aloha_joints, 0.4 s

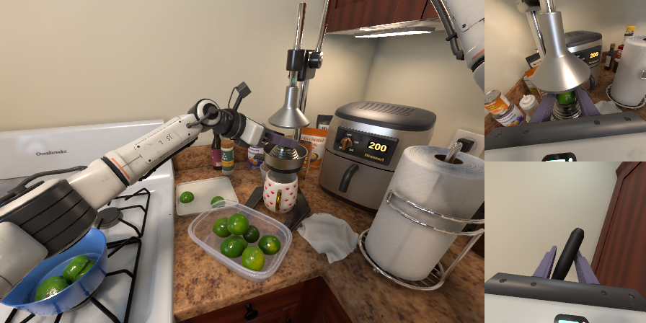R joints 109 14 -37 38 -127 30 -14, 778 -197 1609, 91 27 31, 22 -96 18, 44. L joints 85 6 -65 51 -79 44 -32, 699 -131 1157, 41 -82 -39, -89 -45 0, 49. Torso joints 383. Base. Head 0 29. Camera 161 -1 1379, 88 0 -48, 0 -100 0
[1.479, 0.111, -1.136, 0.889, -1.386, 0.769, -0.559, 0.38, 1.895, 0.246, -0.650, 0.661, -2.215, 0.516, -0.240, 0.34, 0.383, 0.000, 0.000, 0.000, -0.005, 0.498]

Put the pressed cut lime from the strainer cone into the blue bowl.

[1.473, 0.314, -1.140, 1.154, -1.400, 0.792, -0.441, 0.37, 1.895, 0.246, -0.651, 0.661, -2.216, 0.516, -0.239, 0.34, 0.383, 0.000, 0.000, 0.000, -0.005, 0.498]
